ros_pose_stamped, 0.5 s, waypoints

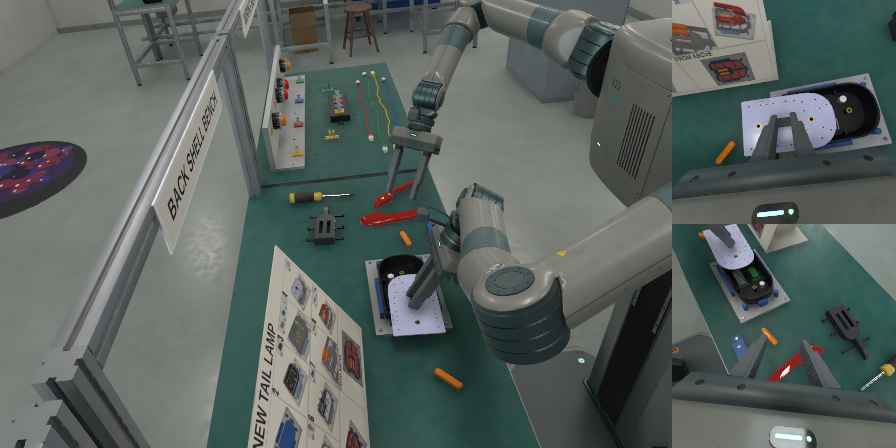R 508 -288 973, 36 46 -81, 79 -62 0, 62. L 538 68 934, 47 -1 -88, -4 -100 -1, 23. Base. Camera 671 804 1705, 2 -80 -60, -99 5 -10
right_pose: {position: {x: 0.5083, y: -0.2876, z: 0.9725}, orientation: {x: -0.856, y: -0.416, z: -0.277, w: 0.135}}
right_gripper: {position: 0.0617}
left_pose: {position: {x: 0.5378, y: 0.0685, z: 0.9338}, orientation: {x: 0.970, y: -0.021, z: 0.243, w: 0.000}}
left_gripper: {position: 0.0228}
base: {forward: 0.0000, left: 0.0000, turn_left: 0.000}

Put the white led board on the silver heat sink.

right_pose: {position: {x: 0.5080, y: -0.2882, z: 0.9724}, orientation: {x: -0.855, y: -0.416, z: -0.277, w: 0.135}}
left_pose: {position: {x: 0.5448, y: -0.0235, z: 0.9216}, orientation: {x: 0.970, y: 0.000, z: 0.245, w: 0.001}}
left_gripper: {position: 0.0003}
base: {forward: 0.0001, left: -0.0002, turn_left: 0.000}
